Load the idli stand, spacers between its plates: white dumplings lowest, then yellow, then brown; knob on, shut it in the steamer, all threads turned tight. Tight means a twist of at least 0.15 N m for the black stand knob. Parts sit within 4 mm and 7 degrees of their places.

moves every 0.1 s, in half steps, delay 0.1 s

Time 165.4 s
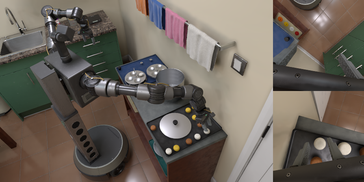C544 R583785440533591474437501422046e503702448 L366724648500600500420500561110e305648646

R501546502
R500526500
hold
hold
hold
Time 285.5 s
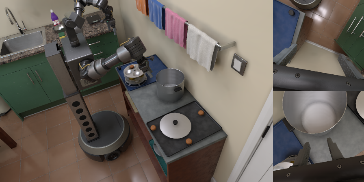C544 R501747541542591498496500400046e479653494 L415724685500600500446500584110e357649705

R562490387499526498500
R561494385499528498500
R559500384500528500500e477528417
R557508384500526500500e477530425
R557520384498526499500e482538434
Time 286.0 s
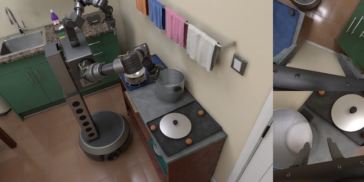C544 R517745510540591489472501404046e474659467 L415724685500600500446500584110e357649705

R553530386498526499500e485542444
R551540386499526498500e487546452
R550546391499524498500
R548548389499524498500e492558459
R545550388499524498500e493558464
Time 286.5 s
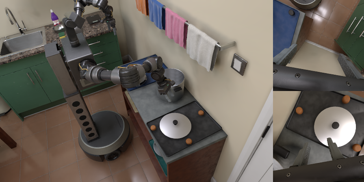C544 R530755481536591480451500413046e470670452 L415724685500600500446500584110e357649705

R545548388499524498500e496558472
R545548388499524498500e500556481
R543548388499524498500e502554487
R541548389499524498500e507550496
R539546388498524499500e514550506
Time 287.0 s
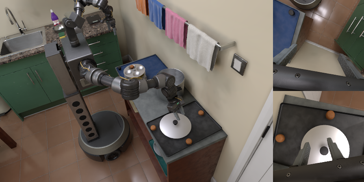C544 R541768450531591472433500426046e469685445 L415724685500600500446500584110e357649705

R538546390499524498500e519544515
R533544404499522498500e525538526
R529538422499516498500e528538531
R521536452499510498500e523538527
R512532478499506498500
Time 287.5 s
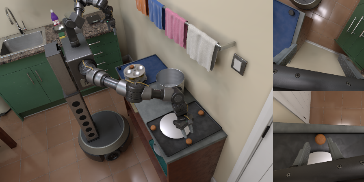C544 R549779425525591467420500440046e473696449 L415724685500600500446500584110e357649705

R506522494
hold
hold
hold
hold
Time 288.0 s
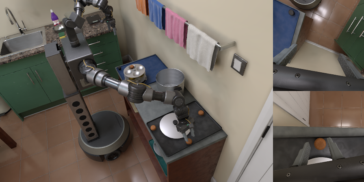C544 R550783423525591466419500441046e476701452 L415724685500600500446500584110e357649705

hold
hold
R499500502
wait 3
R500526500
R500550500
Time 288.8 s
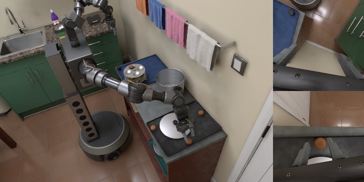C544 R550783423525591466419500441046e475700451 L415724685500600500446500584110e357649705

R500556500
R500544500
R498524501
hold
hold
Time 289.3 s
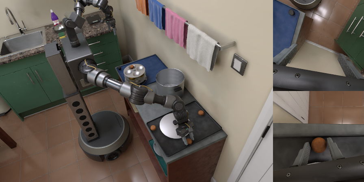C544 R550794423525591466419500441046e477707454 L415724685500600500446500584110e357649705

hold
R500500500500500500487
hold
R500500500
hold
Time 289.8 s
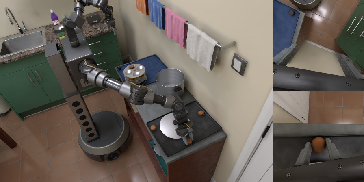C544 R550794423525591466419500441038e477707454 L415724685500600500446500584110e357649705

R500496500
R499474502
R495450510500498500500
R480438537500494500500
R464438567500488500500
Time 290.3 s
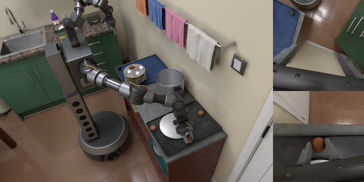C544 R550789424525591466419500441034e475704452 L415724685500600500446500584110e357649705

R451442592500484500500
R444446605500482500500
R441448614500482500500
R440452612501482502500e492470494
R441456614501480502500e502456508
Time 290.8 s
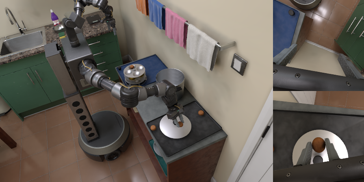C544 R536773451531590470429501429034e466694440 L415724685500600500446500584110e357649705

R438456617501480502500e510448518
R437458615501480502500e518444530
R438458617501482502500e524434545
R438458617501482502500e529424560
R437458615501480502500e528420571
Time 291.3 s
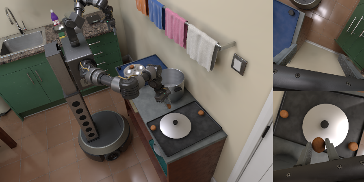C544 R522763478536590476442501419034e469682446 L415724685500600500446500584110e357649705

R437458615501480502500e525414582
R435460616501482504500e525420595
R437464615499482504500e523428604
R438472619501480502500e516424621
R435486622501478502500e514436634
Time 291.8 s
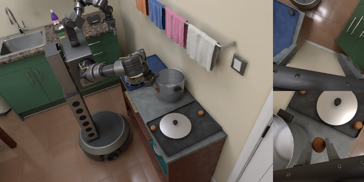C544 R505752507539590482457500410034e475661468 L415724685500600500446500584110e357649705

R435500622501480502500e515458638
R433512623501480502500e515478644
R435516622501480502500e508488648
R435518622501480502500e497494649
R434516620501480502500e485498643
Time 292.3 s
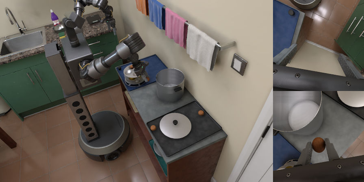C544 R489752539542590489475500403034e479650505 L415724685500600500446500584110e357649705

R434516619501480502500e474504635
R436516618501480502500e468508627
R444516603500482500500e468512608
R454518583502484499500e471514584
R471522555502490499500
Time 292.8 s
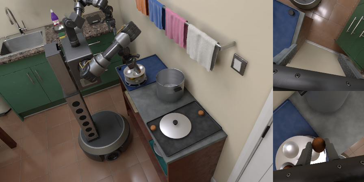C544 R472756570542591496492499400034e472651540 L415724685500600500446500584110e357649705

R485526527501494502500
R497518509
R501508502
R500500500502500499500
hold
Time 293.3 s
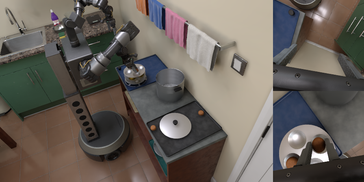C544 R468761578542591499497500400034e470655549 L415724685500600500446500584110e357649705

hold
R498516499
R498534499
R500536500
R500530500
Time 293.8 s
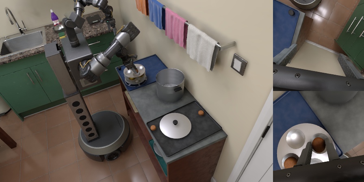C544 R468764578542591499497500400034e471658551 L415724685500600500446500584110e357649705

R500516500
hold
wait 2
R500500500
R500500500500500500512
hold
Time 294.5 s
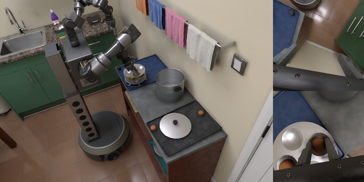C544 R468768578542591499497500400034e472662552 L415724685500600500446500584110e357649705

hold
hold
R500484500
R502458499
R513442488
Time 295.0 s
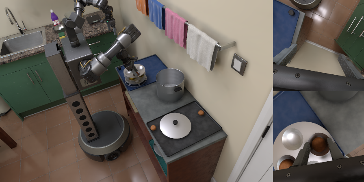C544 R468767578542591499497500400046e471661552 L415724685500600500446500584110e357649705

R534446469499498498500
R561456446e522464408
R587462428499498496500
R598466418501498496500
R603468412501496496500
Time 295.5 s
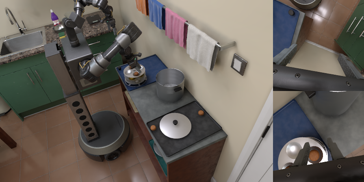C544 R479754568544590499499500400046e475651532 L415724685500600499446500584110e357649705

R601470413501496496500e518504352
R601470413e505508360
R602474415499498496500e500516368
R602480415498496494500e494526378
R603486412500496494500e490534386
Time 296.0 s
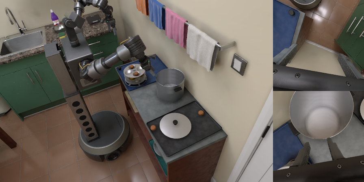C544 R506746545546589501501500400046e479653493 L415724685500600500446500584110e357649705

R603490414500496494500e493552395
R603496412500496494500e493556408
R605500412e494564420
R605502413498496494500e493558435
R603504414500496494500e493554450
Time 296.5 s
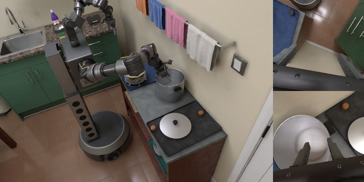C544 R537744519550587503505500400046e477669464 L415724685500600500446500584110e357649705

R602516417500496494500e497554461
R597538420
R590560426501498496500
R585578434500496494500
R577588439
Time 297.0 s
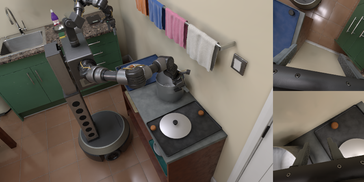C544 R560752499552585504507500400046e477680459 L415724685500600500446500584110e357649705

R574594442501498496500
R570590447501496496500
R561580454
R547566469501498496500
R531554484
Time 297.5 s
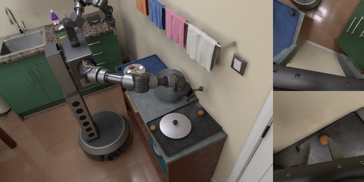C544 R579775483554584505510500400046e483695465 L415724685500600500446500584110e357649705

R514536498
R504518505
R501504504
hold
hold
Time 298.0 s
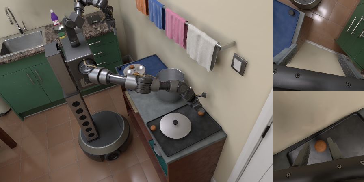C544 R583783480556583506510500401046e486703470 L415724685500600500446500584110e357649705

R499526502
R501550502
R501558502
R501546502
R498526501
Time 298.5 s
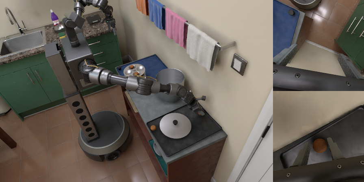C544 R583793481555583506510500401046e486710473 L415724685500600500446500584110e357649705

hold
hold
hold
R502500499500500500487
hold
hold
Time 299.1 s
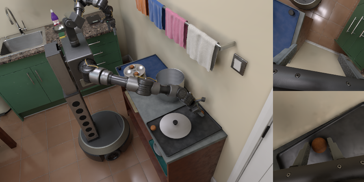C544 R583794481556583506510500401046e486711473 L415724685500600500446500584110e357649705

hold
R498494501
R496470501
R490444501
R468430504
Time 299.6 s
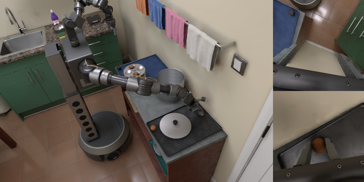C544 R583792481556583506510500401035e486709472 L415724685500600500446500584110e357649705

R446432508
R444446507
R454466506
R474486504
hold
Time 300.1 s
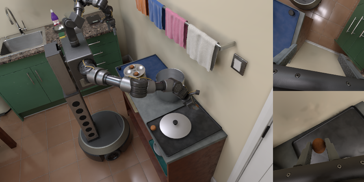C544 R571777482556583506510500401034e479696457 L415724685500600500446500584110e357649705

hold
hold
R500498500
R498490501e500492500 L500492500e499490498
R500478500e499478498 L500478500e499476498
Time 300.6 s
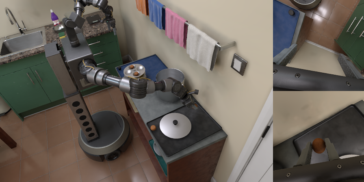C544 R570777482556583506510500401034e478696456 L415724685500600500446500584110e357649705

R500462500e500464500 L498462501e500464500
R499452498e499456498 L498452501e500456500
R498444501e499452498 L500446500e499452498
R498450501e499454498 L500452500e499454498
R500456500e500456500 L500456500e499456498
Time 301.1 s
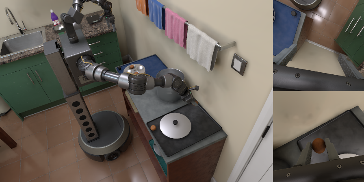C544 R570766482556583506510500401034e478687456 L415714685500600500446500584110e356639705

R500460500e500460500 L500460500e500458500
R500458500e500458500 L500458500e500458500
R500460500e500458500 L500458500e500458500
R500460500e501460502 L498460501e500460500
R500460500e500460500 L500462500e501460502
